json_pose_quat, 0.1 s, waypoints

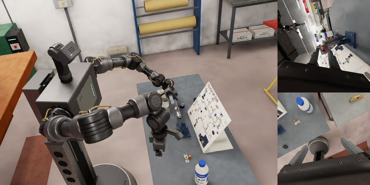R 553 -258 1075, 0 0 -100, 0 -100 0, 110. L 570 292 880, 27 -96 -5, 45 17 -88, 30. Base. Camera 681 -961 1967, -21 77 -61, 98 17 -12
{"right": {"position": [0.553, -0.258, 1.075], "rotation": [0.000, -1.000, 0.000, 0.000], "gripper": 0.110}, "left": {"position": [0.570, 0.292, 0.880], "rotation": [0.261, 0.081, 0.719, -0.638], "gripper": 0.030}, "base": [0.000, 0.000, 0.000]}

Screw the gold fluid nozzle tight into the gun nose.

{"right": {"position": [0.554, -0.259, 1.074]}, "left": {"position": [0.563, 0.297, 0.885], "rotation": [0.272, 0.103, 0.734, -0.613]}}
